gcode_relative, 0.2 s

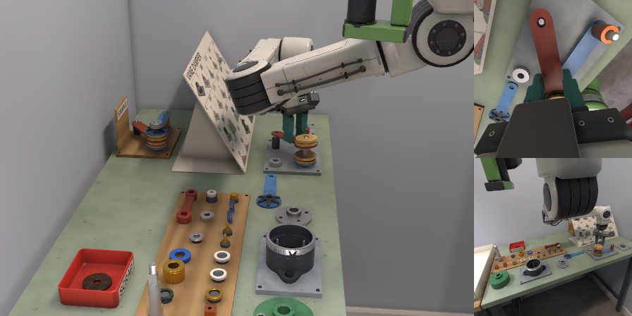R 677 -278 935, 0 0 -100, -56 -83 0, 31. Base. Camera 261 1188 1603, 33 -84 -44, -93 -37 0

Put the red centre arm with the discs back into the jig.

G91 G1 X-0.2 Y-0.2 Z-9.4 A0.0 B0.0 C0.0 S0.0
